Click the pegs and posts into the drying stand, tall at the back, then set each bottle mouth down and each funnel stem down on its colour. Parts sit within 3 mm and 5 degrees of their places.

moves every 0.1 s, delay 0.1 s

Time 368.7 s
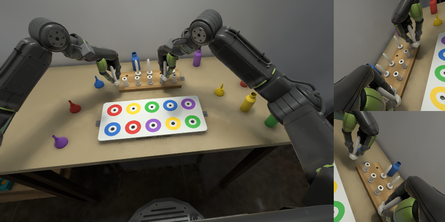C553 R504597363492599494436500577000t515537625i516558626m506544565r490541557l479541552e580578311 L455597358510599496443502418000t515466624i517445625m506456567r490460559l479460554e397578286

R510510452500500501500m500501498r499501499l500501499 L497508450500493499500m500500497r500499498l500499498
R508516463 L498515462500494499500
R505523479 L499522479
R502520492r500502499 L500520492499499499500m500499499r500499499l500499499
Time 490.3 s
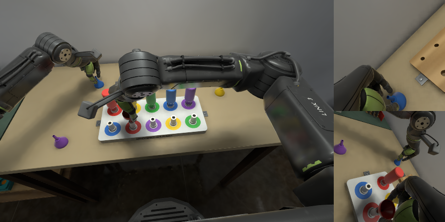C553 R475597323508600499436506577022t515521624i515570625m506545563r490542556l478542551e560560320 L429611377499600500494500400012t515473624i515435625m506456574r490460566l478461560e393573285

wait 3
L501498499
L501493499
L500487499
L500485499
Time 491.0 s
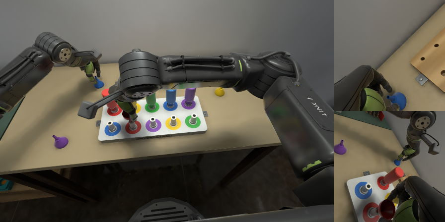C553 R475597323508600499436506577022t515521624i515570625m506545563r490542556l478542551e560560320 L429610377499600500494500400014t515474624i515434625m506456574r490460566l478461560e393572285

L500487499
L500492499
L501496499
L501498499
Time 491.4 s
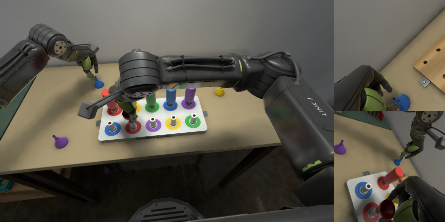C553 R475597323508600499436506577022t515521624i515570625m506545563r490542556l478542551e560560320 L429605377499600500494500400014t515474624i515434625m506456574r490460566l478461560e393570286

hold
L501500499t500495500i500505500
L500506499
L499512499i500505500e500502500
L499513499t500496500i501506500
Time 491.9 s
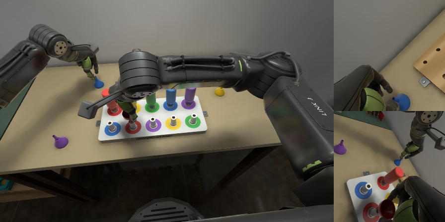C553 R475597323508600499436506577022t515521624i515570625m506545563r490542556l478542551e560560320 L429606377499600500494500400009t515470624i515437626m506456574r490460566l478461560e393571286

L500509499t500497500i501505500
Lt500497500i501505500
L501500499t500496500
Lt500496500i500501500
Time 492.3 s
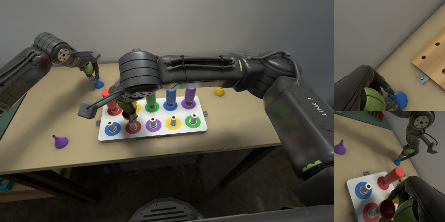C553 R475597323508600499436506577022t515521624i515570625m506545563r490542556l478542551e560560320 L428611377499600500494500400002t515466624i516443626m506456574r490460566l478461560e393572285

Lt500497499i500505498l501500499
Lt500493498i501509497m500500497r500500497l501500497
Li502510497
R501500499 Lt501493498m500500497r500500497
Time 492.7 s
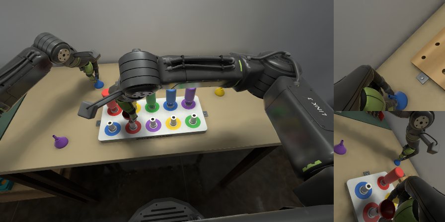C553 R475597323508600499436506577022t515521624i515570625m506545563r490542556l478542551e560560320 L428611377499600500494500400000t515464624i516445625m506456574r490460565l479461559e393572285

R501503499 Lt501492498m500500497r500500497l501500497
R501506499 Lm500500497
R501508499 Li500507498m500500497r500500497
R501507499 Lt502494498i500506498m500500497r500500497l500500498
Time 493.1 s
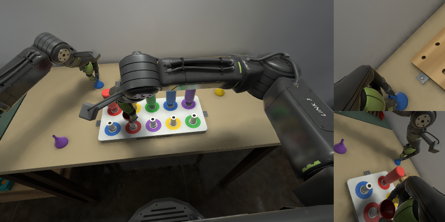C553 R475598323508600499436506577022t515521624i515570625m506545563r490542556l478542551e560561320 L428611377499600500494500400000t514464624i517446625m506456569r490460561l479461555e393572285

R501505499 Lt502495498i500505498m500500497
R501503499 Lt502496499i500503499r499499499l500499499
Lt502497499i500502499m500500499r499498500
Lt502494499i501504499m500500501r500498501l500499501
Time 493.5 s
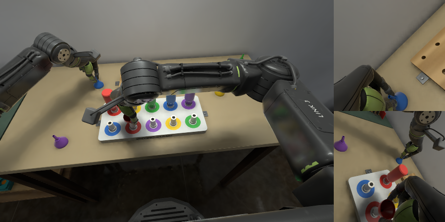C553 R475601322509600499436506577022t515521624i515570625m506545563r490542556l478542551e560563320 L428611377499600500494500400000t514465624i516446625m506456566r490460558l479461553e393572285

Lt502493498i501505498r500499500l500499500
Li501506498m500500499
Rt500506499i501493499 Lt502495498i501505498
Rt500502500i500498500 Lm500500499
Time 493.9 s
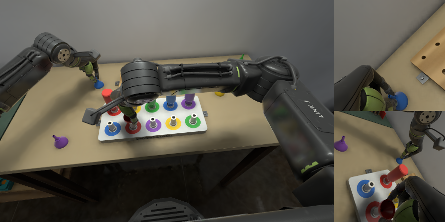C553 R475601322509600499436506577022t515521624i515570625m506545563r490542556l478542551e560563320 L428611377499600500494500400000t515464624i516446625m506456567r490458559l479459553e393572285

R501499500500501500500t500499500i500501500 Lt502494498i501506498
Rt500497500i500503500 Lt501492498i500507498m500500499r500499499l500500499
R501497499t500495500i500505500 Lm500499498r500499498
R501486499t500487500i500514500m500499505r500500503l500499504 Li501507498l500499498
